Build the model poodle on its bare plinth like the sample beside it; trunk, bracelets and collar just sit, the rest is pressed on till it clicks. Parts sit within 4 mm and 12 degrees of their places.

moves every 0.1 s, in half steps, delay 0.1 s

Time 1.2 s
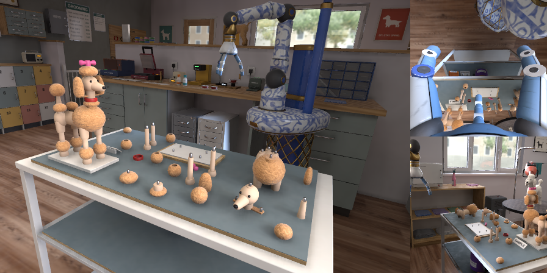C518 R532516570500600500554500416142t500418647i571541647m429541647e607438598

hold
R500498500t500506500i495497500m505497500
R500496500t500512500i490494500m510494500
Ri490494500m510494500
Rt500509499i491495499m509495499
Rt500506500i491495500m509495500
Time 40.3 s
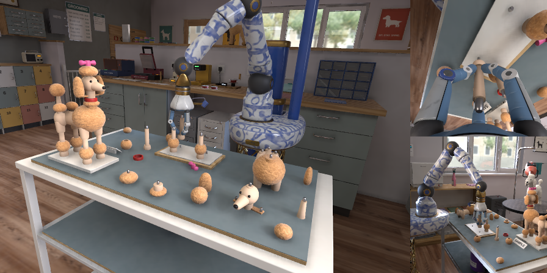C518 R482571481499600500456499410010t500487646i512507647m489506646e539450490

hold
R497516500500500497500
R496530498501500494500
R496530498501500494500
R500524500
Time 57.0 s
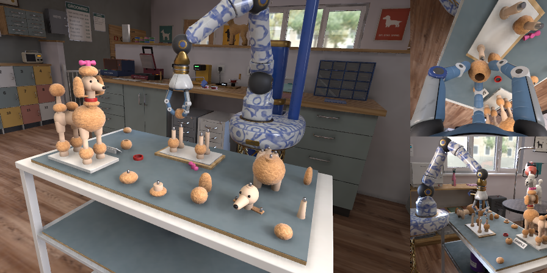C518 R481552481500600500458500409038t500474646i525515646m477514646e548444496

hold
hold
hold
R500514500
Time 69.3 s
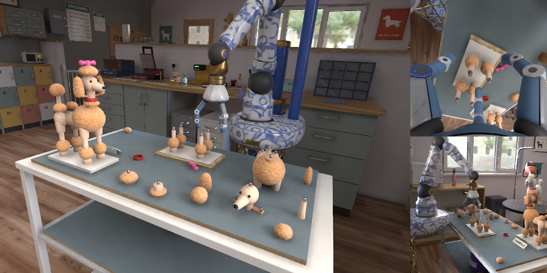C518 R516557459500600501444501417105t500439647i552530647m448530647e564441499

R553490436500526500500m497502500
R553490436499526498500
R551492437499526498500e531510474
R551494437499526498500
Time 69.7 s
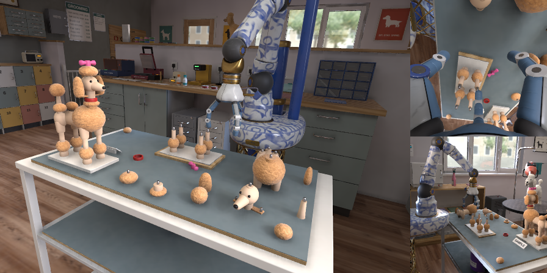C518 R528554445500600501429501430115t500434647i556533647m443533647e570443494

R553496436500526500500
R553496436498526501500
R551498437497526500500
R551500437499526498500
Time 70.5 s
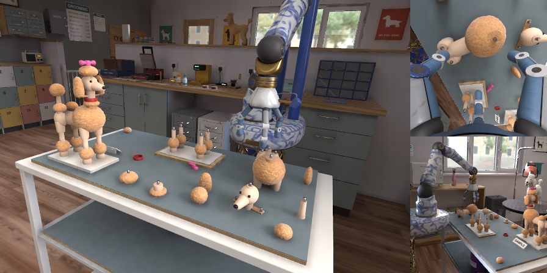C518 R550555418500600501407500462115t500434647i556533647m443533647e584452480

R528516466497516500500
R513510484
hold
hold
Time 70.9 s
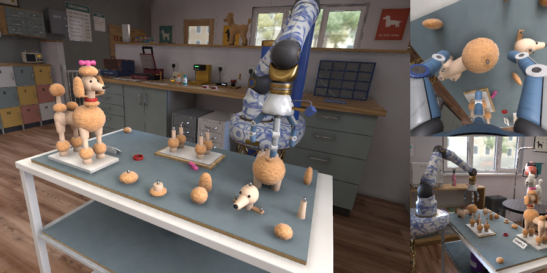C518 R555557412500600500404500471115t500434647i556533647m443533647e587455476

R498500501500500500500
hold
hold
hold
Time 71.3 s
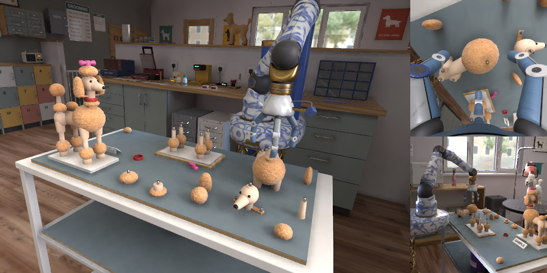C518 R555557412500600500404500471115t500434647i556533647m443533647e587455476

R497514500
R494532499
R494548499500502500500
R499556498
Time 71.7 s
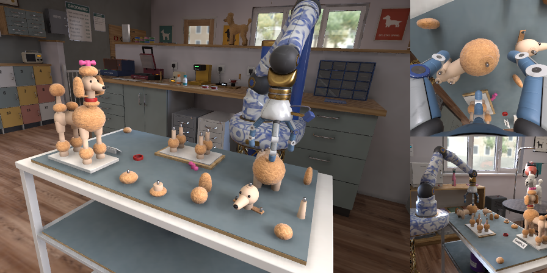C518 R554563412500600500404500472115t500434647i556533647m443533647e586458473

R500560500
R500558500t500505500i498499500m502499500
R500540500t500507500i496498500m504498500
R500522500
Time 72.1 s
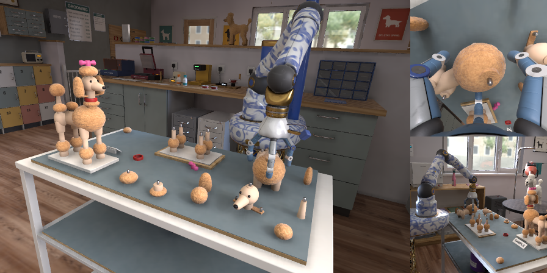C518 R554575411500600500404500472111t500438647i555532647m444532647e586462468

R500510500t500502500i496497500m504497500
Ri496497500m504497500
Rt500500499i496497500m504497500
Rt500502500i501500500m505498500
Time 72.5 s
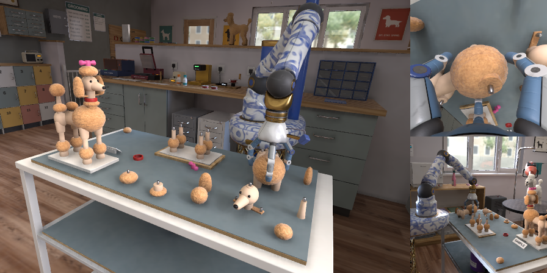C518 R554576411500600500404500472102t500440647i551530647m449529647e586463467

Rt500503500i501500500m505498500
Rt500503500m505498500
Rt500503500m504497500
Rt500499500m500499500
Rt500511500i483491500m516490499
Rt500525497i466481494m532481492
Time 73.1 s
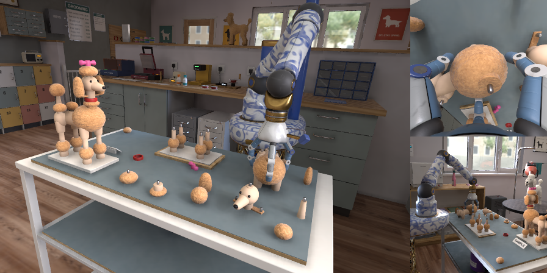C518 R554576411500600500404500472099t500443647i552530647m453527647e586463467

Rt500536493i455474487m543475484
hold
R501496502i458476488
R500478503500498500500t500535493m540475485
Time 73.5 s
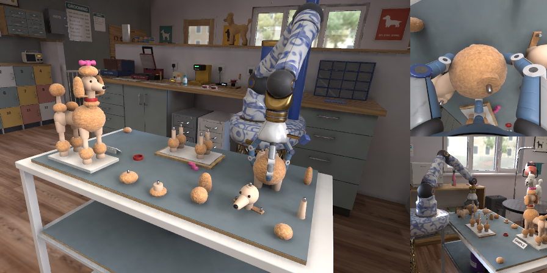C518 R554576411500600500404500472092t500445646i548527647m456527646e586463467

R498458501500496500500
R493438507500484500500m540474485
R486424515500470500500
R474424526500462500500
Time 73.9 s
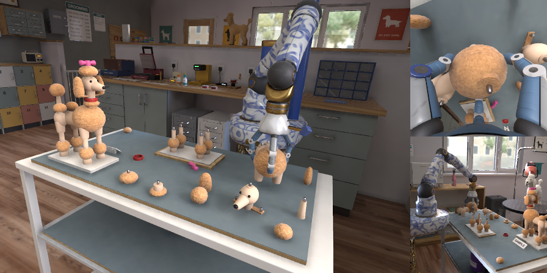C518 R553567412500600499407500464092t500445646i548528647m456526646e584456474

R465430534502462499500
R458440541503462500500e473466546
R453448548501462502500e473468546
R451456552500464500500
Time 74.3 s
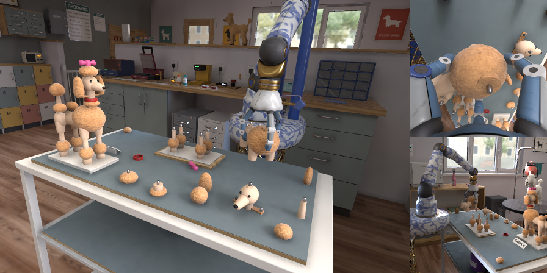C518 R546553420500600499420500439092t500445646i548528647m456526646e578448484

R447460554502464499500
R444466556503462500500i459475488m540473485
R444470556501462502500
R444474556501462502500
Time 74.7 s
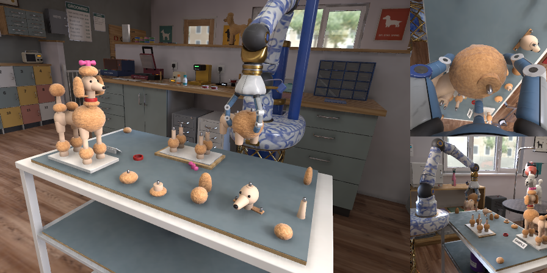C518 R535545431500600499440500420092t500445646i548528647m456526646e570443495

R442476557503462500500
R442480557503464500500
R441484558501464502500i462475488m538472485
R442486560501462502500
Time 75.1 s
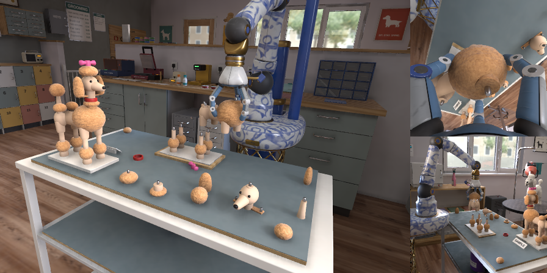C518 R523541443501600499464500407090t500445646i546527647m457527646e565440503

R442488557501462502500
R442494557503464500500m538471485
R442498557503464500500
R454506546501470502500
